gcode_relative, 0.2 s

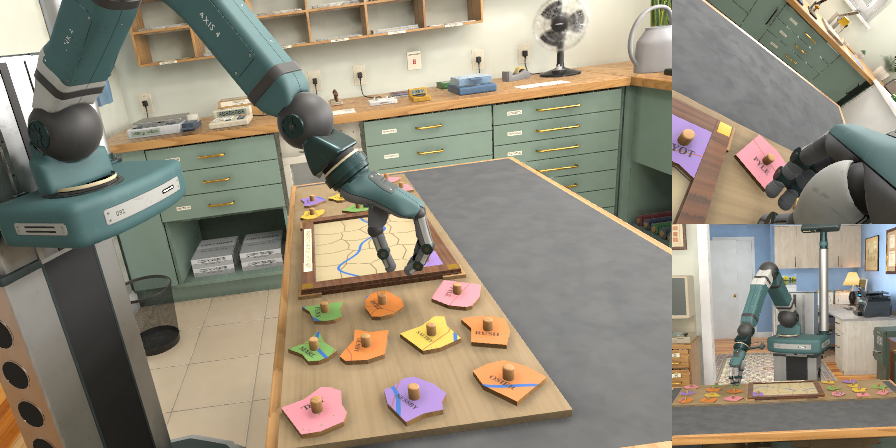R 643 -45 66, 0 -5 -100, 100 -4 0, 14, tips 15 32 125, 24 61 125, 6 61 125. Camera 814 -698 377, -35 87 -34, 94 33 -12

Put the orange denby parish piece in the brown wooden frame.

G91 G1 X-6.2 Y-46.3 Z-0.5 A-2.2 B0.0 C-1.5 S13.7
